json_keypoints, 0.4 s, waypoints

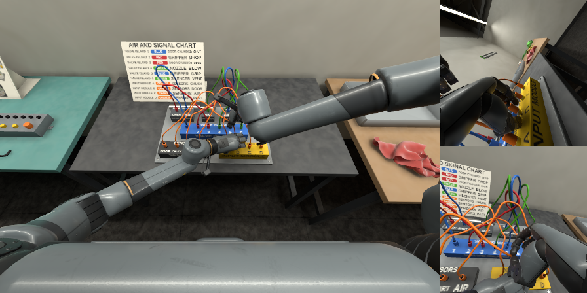R 545 -39 219, 3 36 -93, 91 -39 -12, 0, tips 17 37 108, 24 51 109, 6 45 63, -14 42 56. L 528 -73 79, 48 -37 -80, -11 88 -47, 24, tips 16 -28 123, 25 -68 124, 6 -69 124, -14 -67 121. Base. Head 0 57. Camera 119 0 713, 54 0 -84, 0 -100 0
{"right": {"points": [541.4, -82.4, 330.5, 536.0, -35.2, 219.9, 554.3, -43.0, 217.5], "thumb": [17.3, 36.8, 107.5], "index": [24.3, 50.9, 109.0], "middle": [5.6, 45.1, 63.5], "ring": [-13.5, 42.4, 56.2]}, "left": {"points": [469.9, -28.8, 174.4, 525.3, -53.7, 68.7, 530.0, -91.8, 89.1], "thumb": [16.1, -28.2, 122.6], "index": [25.4, -67.7, 124.4], "middle": [5.6, -68.7, 124.2], "ring": [-14.4, -67.2, 121.1]}, "base": [0.0, 0.0, 0.000], "head": [-0.001, 0.999]}

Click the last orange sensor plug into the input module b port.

{"right": {"points": [542.4, -83.5, 329.5, 536.8, -36.3, 218.8, 555.1, -44.1, 216.4], "thumb": [17.8, 43.3, 104.5], "index": [23.3, 45.0, 105.1], "middle": [5.6, 45.1, 63.4], "ring": [-13.4, 42.5, 56.1]}, "left": {"points": [465.8, -52.4, 178.9, 520.5, -53.7, 68.1, 528.6, -108.5, 88.5], "thumb": [19.1, -12.2, 124.6], "index": [25.3, -68.0, 124.4], "middle": [5.6, -69.0, 124.2], "ring": [-14.3, -68.4, 121.0]}, "base": [0.0, 0.0, 0.001]}
